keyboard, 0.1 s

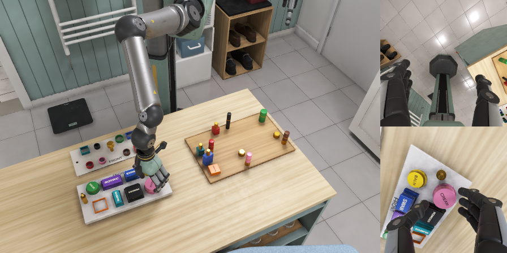R -136 1055 680, 2 100 -2, 84 -3 -54, 61, tips 0 -39 145, 23 37 146, 0 39 146, -23 37 146. L 441 807 1397, 0 100 0, -23 0 -97, 126, tips 0 76 145, 23 -74 147, 0 -74 147, -23 -74 147. Base. Camera 1122, 0 75 66, 100 0 0

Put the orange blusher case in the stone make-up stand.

R> d1 r3
